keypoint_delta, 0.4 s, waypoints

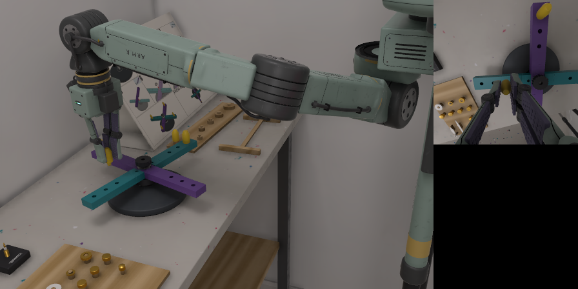R -248 457 896, 0 100 0, 67 0 74, 16. Camera 595, -2 45 89, 100 5 0

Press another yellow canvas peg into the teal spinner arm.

R477520445507500503494500495
